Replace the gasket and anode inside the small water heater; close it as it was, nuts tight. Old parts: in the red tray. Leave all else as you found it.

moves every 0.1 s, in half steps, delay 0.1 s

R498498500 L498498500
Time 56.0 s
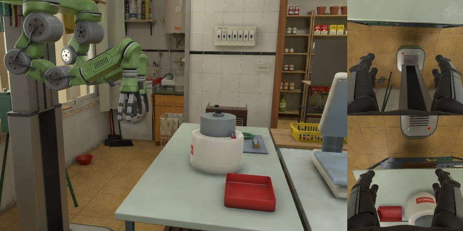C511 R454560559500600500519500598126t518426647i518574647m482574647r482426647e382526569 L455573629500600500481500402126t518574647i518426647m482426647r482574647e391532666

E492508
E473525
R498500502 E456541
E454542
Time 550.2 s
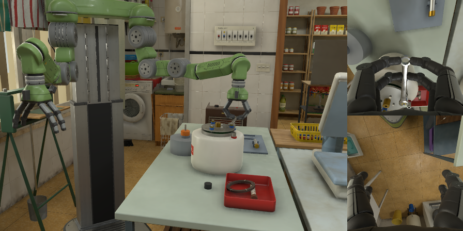C511 R383562509500600500594500466126t519415640i518585640m482585640r482415640e374523583 L571574601498600496591501459013t519515630i518486630m482488630r482511630e506517642

L540496479499540498500i501520486m501517489r501482489
Re501498498 L525496485499526498500i501520486m501517489r501482489e528490482
L511496493499512498500i501520486m501517489r501482489
Li501520486m501517489r501482489
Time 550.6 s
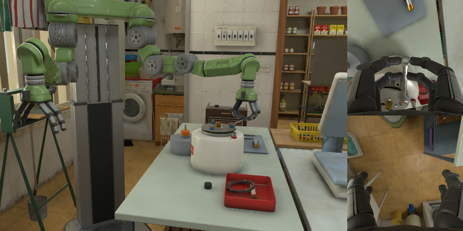C511 R383562509500600500594500466126t519415640i518585640m482585640r482415640e374523583 L577574597497600497581501441013t519515630i518486630m482488630r482511630e513514639

Li501520486m501517489r501482489
Li501521486m501517489r501482489
L505500497498506501500i501521486m501517489r501482489
L515500488498518501500i501520486m501517489r501482489
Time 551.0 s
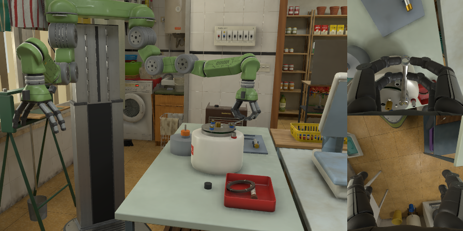C511 R382562510500600500594500466126t519415640i518585640m482585640r482415640e374523583 L578574597497600497580500440013t519515630i518486630m482488630r482511630e513513638

L525498477499530498500i501520486m501517489r501482489
L531498469499538498500i501520486m501517489r501482489
L530498465500540500500i501521486m501517489r501482489
L525496469499534498500i501521486m501517489r501482489
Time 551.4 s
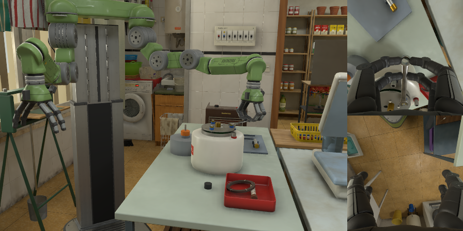C511 R383562510500600500594500466126t519415640i518585640m482585640r482415640e374523583 L584575591496600498562501422013t519515630i518485630m482488630r482511630e521505633

L515496479499522498500i501521486m501517489r501482489
L506496492499510498500i501521486m502517489r502482489
Li501521485m502517489r502482489
Li501520486m502517489r502482489
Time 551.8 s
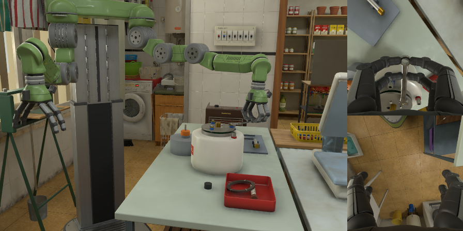C511 R383562509500600500594500466126t519415640i518585640m482585640r482415640e374523583 L586574588496600498554501416013t519515630i518485630m482488630r482511630e523501630

Li502520486m502517489r502482489
L497498505499496498500i502521486m502517489r502482489e497520503
L492496510499488498500i502521485m502517489r502482489
L491496519500484500500i502521485m502517489r502482489
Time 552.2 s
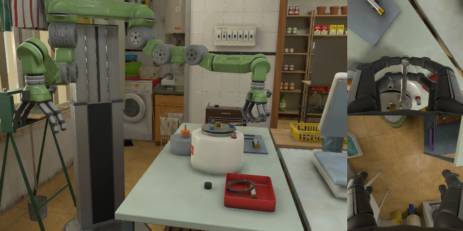C511 R383562509500600500594500466126t519415640i518585640m482585640r482415640e374523583 L585574589497600498557500418013t519515630i518486630m482488630r482510630e522504631

L492498523500486500500i502520485m502517489r502483489e493530514
L500496525500490500500i502520485m502517489r502483489e499528513
L507494525i502520486m502517489r502483489e505514511
L511484524i502520486m502517489r502482489e508498508
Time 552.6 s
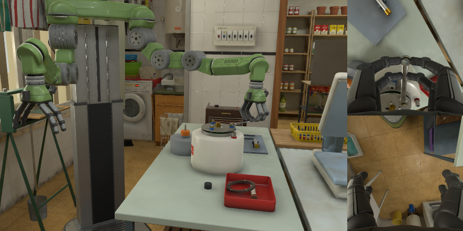C511 R383562509500600500594500466126t519415640i518585640m482585640r482415640e374523583 L586574593497600497562500422013t519515630i518486630m482488630r482511630e521510634

L510474520500498500500i502520486m502517489r502482489e510490506
L506474515i502520486m502517489r502482489
Li502520486m502517489r502482489
L495494503i502520486m502517489r502482489
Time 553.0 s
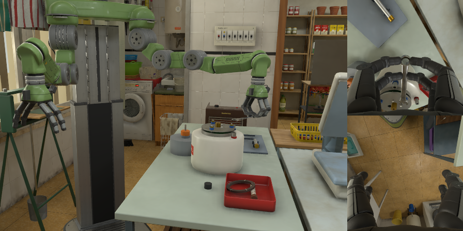C511 R383562509500600500594500466126t519415640i518585640m482585640r482415640e374523583 L588570596497600497563500422013t519515630i518486630m482488630r482511630e522508635

Li502520486m502517489r502482489
Li502520486m502517489r502482489
L488498509500492500500i502520486m502517489r502482489
L473498522500478500500i502520486m502517489r502482489
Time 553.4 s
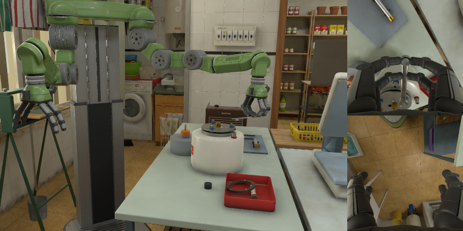C511 R383562509500600500594500466126t519415640i518585640m482585640r482415640e374523583 L588570596497600497563500423013t519515630i518486630m482488630r482511630e522508636

L452498538498462501500i502520486m502517489r502482489
L434496549498448501500i502520486m502517489r502482489
L426498555501442502500i502520486m502517489r502482489
L425498553501442502500i502520486m502517490r502482489
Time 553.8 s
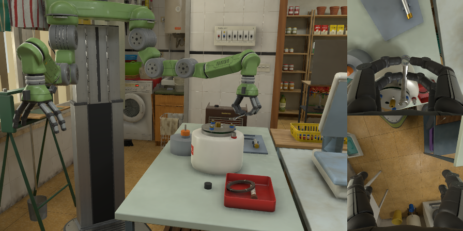C511 R383562510500600500594500466126t519415640i518585640m482585640r482415640e374523583 L575570606499600496587499450013t519515630i518486630m482488630r482511630e509522644

L439504543501452502500i502520486m502517490r502482489
L462516527501468504500i502520486m502517490r502482489
L481518513501484504500i502520486m502517489r502482489
Li502520486m502517489r502482489
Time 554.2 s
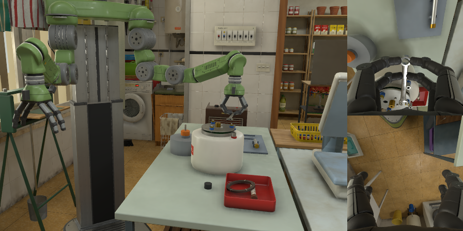C511 R382562510500600500594500466126t519415640i518585640m482585640r482415640e374523583 L566572612499600495596500473013t519515630i518486630m482488630r482511630e500529649

Li502520486m502517489r502482489
Li502520486m502517489r502482489
L497498503i502520486m502517489r502482489
Li502520486m502517489r502482489
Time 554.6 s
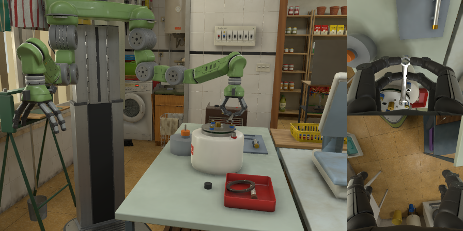C511 R383562509500600500594500466126t519415640i518585640m482585640r482415640e374523583 L566573612499600496596500474013t519515630i518486630m482488630r482511630e500529649

Li502520485m502517489r502482488
L496498501i502520485m502517489r502482488
Li502520486m502517490r502482489
Li502520486m502517490r502482489
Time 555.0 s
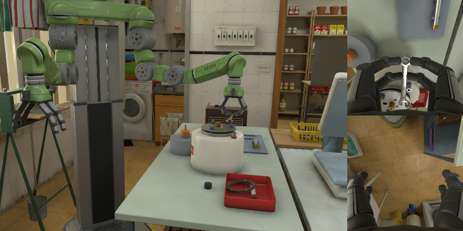C511 R383562509500600500594500466126t519415640i518585640m482585640r482415640e374523583 L566573612499600496596500474013t519515630i518486630m482488630r482511630e500529649

L498498501i502520485m502517489r502482488
Li502520486m502517489r502482489
L498498501i502520485m502517489r502482488
L506500492499504498500i502520486m502517490r502482489
L514502482499508498500i502520486m502517490r502482489
L513504478498508499500i502520485m502517489r502482488
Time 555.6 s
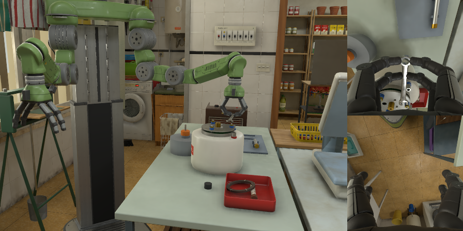C511 R383562510500600500594500466126t519415640i518585640m482585640r482415640e374523583 L567573611499600496596500472013t519515630i518486630m482488630r482511630e501529649

L505504480i502520485m502517489r502482488
L498502486i502520485m502517489r502482488
L497498490i502520486m502517490r502482489
L498498494500500500500i502520486m502517490r502482489
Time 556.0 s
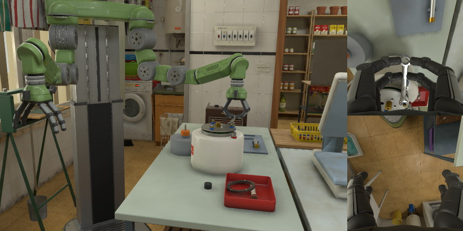C511 R383562509500600500594500466126t519415640i518585640m482585640r482415640e374523583 L569574606499600495595499469013t519515630i518486630m482488630r482511630e503528646

L497498497i502520485m502517489r502482488
L489498499500494500500i502520485m502517489r502482488
L482498503500488500500i502520485m502517489r502482488
L472498505500480500500i502520486m502517490r502482489
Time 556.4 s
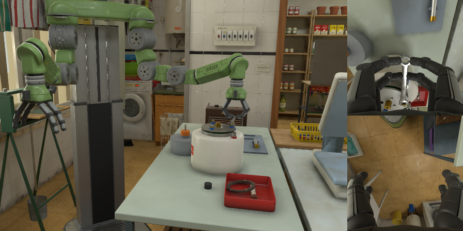C511 R383562509500600500594500466126t519415640i518585640m482585640r482415640e374523583 L567574606499600495596499473013t519515630i518486630m482488630r482511630e502529646

L463496508498474501500i502520486m502517490r502482489
L458496505498470501500i502520485m502517489r502482488
L455498504500468500500i502520485m502517489r502482488
L459498501500470500500i502520485m503517489r502482488
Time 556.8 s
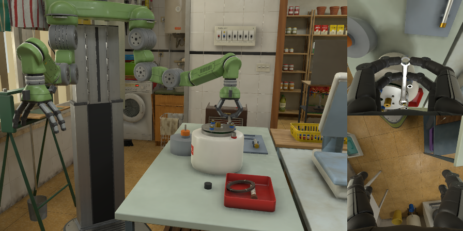C511 R383562510500600500594500466126t519415640i518585640m482585640r482415640e374523583 L559574606501600495600499495013t519515630i518486630m482488630r482511630e495533648

L463500500501472502500i502520485m503517489r503482488
L470500498501478502500i502520485m503517489r503482488
L479498497500486500500i502520486m503517490r503482489
L489498497500494500500i502520486m503517490r503482489
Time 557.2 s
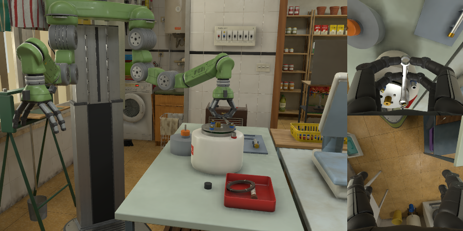C511 R383562509500600500594500466126t519415640i518585640m482585640r482415640e374523583 L553574606501600495599499511013t519515630i518486630m482488630r482511630e491535649

L497498497i502520485m503517489r503482488
L500498494i502520485m503517489r503482488
L502498493i503520486m503517489r503482489
L504498493i503520485m503517489r503482488
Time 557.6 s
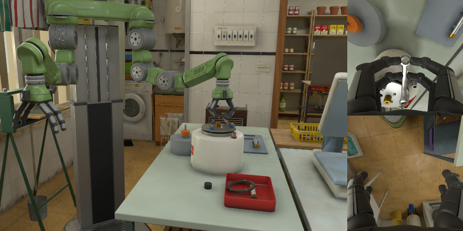C511 R383562509500600500594500466126t519415640i518585640m482585640r482415640e374523583 L553574605501600496599499513013t519515630i518486630m482489630r482511630e491535649

L505498495i503520486m503517489r503482488
L501498498i503520486m503517489r503482488
Li503520486m503517489r503482488
Li503520486m503517489r503482488
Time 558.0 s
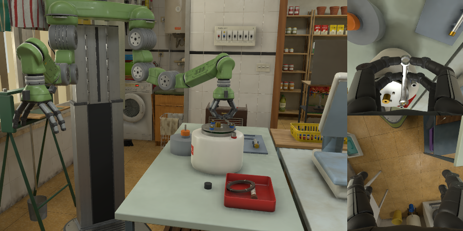C511 R383562509500600500594500466126t519415640i518585640m482585640r482415640e374523583 L554574603501600496599499512013t519515630i518486630m482488630r482511630e492535648

Li503520486m503517489r503482488
L501498502498502501500i503520486m503517489r503482488
L515498502498514501500i503520486m503517489r503482488
L532498502500528500500i503520486m503517489r503482488
L544498501500538500500i503520486m503517489r503482488
L555496498499546498500t499489493i503521486m503517489r503482488
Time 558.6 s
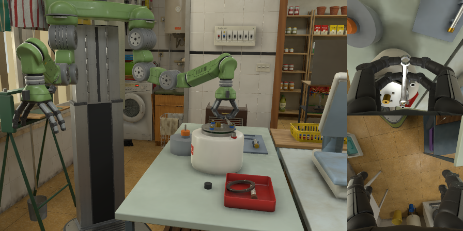C511 R382562510500600500594500466126t519415640i518585640m482585640r482415640e374523583 L558574604500600495600500499013t519514630i518485630m482488630r482511630e497532646

L560498490499550498500i503520486m503517489r503482488
L558498486499550498500i503520486m503517489r503482488
L550496485499544498500i503521485m503517489r503482488
L538496486499534496500t501490494i503521486m503517489r503482489
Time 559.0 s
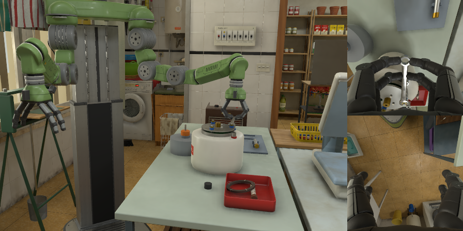C511 R382562510500600500594500466126t519415640i518585640m482585640r482415640e374523583 L568574602498600495595500469014t517514630i518485630m482488630r482511630e504527644

L523496492499520496500i503521486m503517489r503482489
Li503521486m503517489r503482489
Li503521486m503517489r503482488
Lt500490493i503521486m503517489r503482488
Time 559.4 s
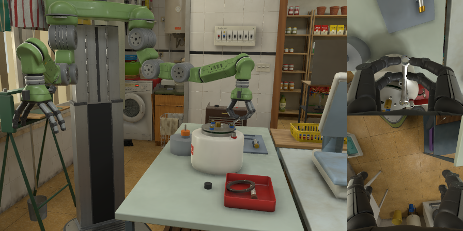C511 R382562509500600500594500466126t519415640i518585640m482585640r482415640e374523583 L572574600498600495589500455013t518514630i518485630m482488630r482511630e508524642

L506496498499504498500i503521486m503517489r503482488
L513498494500512500500i503521486m503517489r503482488
L522498488500520500500i503521486m503517489r503482488
L529498484499526498500i503521486m503517489r503482488
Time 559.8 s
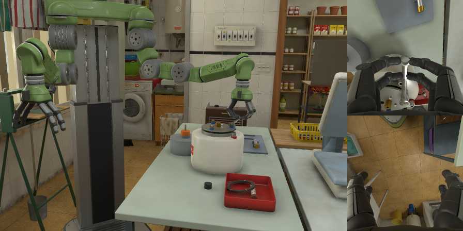C511 R382562510500600500594500466126t519415640i518585640m482585640r482415640e374523583 L574574599498600496587500451014t518514630i518485630m482488630r482511630e510523640

L528496482499528498500t500490494i503521486m503517489r503482488
L528496480499528498500i503521486m503517489r503482488
L525496479499528498500i503521486m503517489r503482488
L525496479499526498500i503521486m503517489r503482488
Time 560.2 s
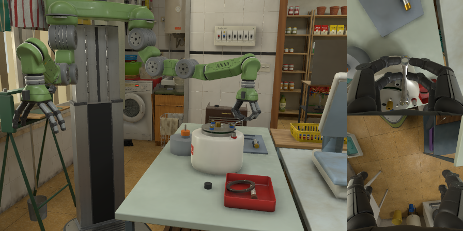C511 R382562510500600500594500466126t519415640i518585640m482585640r482415640e374523583 L579574596497600496577500436014t517514630i518485630m482488630r482510630e515517637

L522496480499524498500i503521486m503517489r503482488
L515496486499516498500i503521486m503517489r503482488
Li502521486m503517489r503482488
Li502521486m503517489r503483488
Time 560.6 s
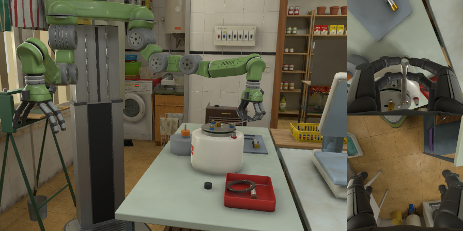C511 R382562510500600500594500466126t519415640i518585640m482585640r482415640e374523583 L582574593496600497568500427014t517514630i518485630m482488630r482510630e518514635

Li502521486m503518489r503483488
L502496499i502521486m503518489r502483488
L495496505498494499500i502521486m502518489r502483488
L490496511498486499500i502521486m502517489r502482488
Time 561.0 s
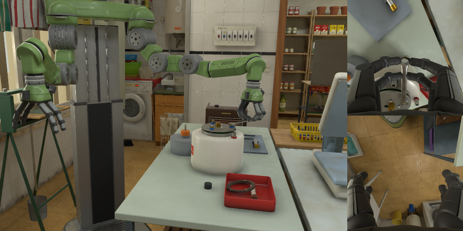C511 R382562510500600500594500466126t519415640i518585640m482585640r482415640e374523583 L582574593497600497568500427014t517514630i518485630m482488630r482510630e518514635

L488498518500484500500i502521485m502517489r502482488
L489496522500486500500i502521486m502518489r502482488
L497496528i502521486m502517489r502482488
L506492530i502521486m502517489r502482488
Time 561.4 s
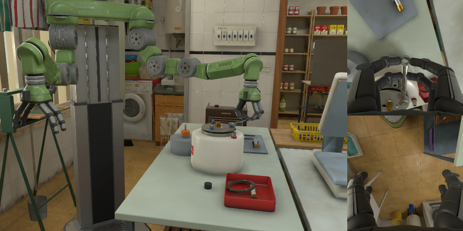C511 R383562509500600500594500466126t519415640i518585640m482585640r482415640e374523583 L580574596498600496576499434013t517515630i518486630m482488630r482510630e515518638

L509482525i502521486m502517489r502482488
L507472519501500502500i502521486m502517489r502482488
L503478512i502521486m502517489r502482488
Li502521486m502517489r502482488
